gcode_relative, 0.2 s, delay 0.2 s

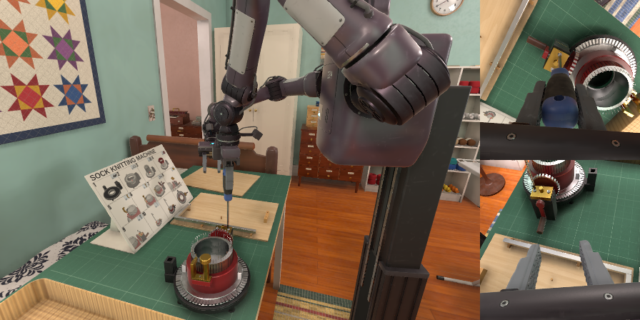R 492 -218 224, -13 76 -64, 99 17 0, 44. L 394 -6 265, 2 1 -100, -32 95 0, 33. Base. Camera 284 657 560, 11 -94 -32, -99 -11 0

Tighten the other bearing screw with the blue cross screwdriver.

T2 G91 G1 X0.6 Y-0.2 Z0.7 A-0.5 B0.3 C24.0 S0.0
